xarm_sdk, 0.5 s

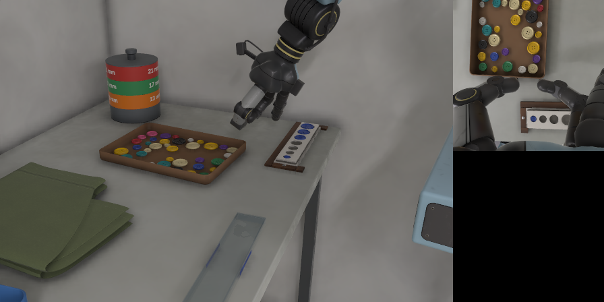R 592 -61 82, 45 14 -88, 9 -99 -12, 29, tips 0 -28 158, 30 124 158, 0 25 160, -30 122 159. Base. Camera 107 836 479, 46 -78 -42, -86 -51 0
arm.set_servo_cartesian([592.3, -60.6, 82.3, -172.4, -27.2, 1.6])
arm.set_gripper_position(163)
arm.move_thumb(0.0, -27.5, 157.5)
arm.move_index(30.3, 124.1, 157.6)
arm.move_middle(0.0, 25.0, 159.8)
arm.move_ring(-30.3, 122.2, 159.3)
base.move(0.0, 0.0, 0.0)

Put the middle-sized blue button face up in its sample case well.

arm.set_servo_cartesian([610.4, -19.7, 79.4, -164.6, -20.0, -17.0])
arm.set_gripper_position(164)
arm.move_thumb(0.0, -27.3, 157.6)
arm.move_index(30.3, 125.3, 156.6)
arm.move_middle(0.0, 25.1, 159.7)
arm.move_ring(-30.3, 124.9, 156.7)
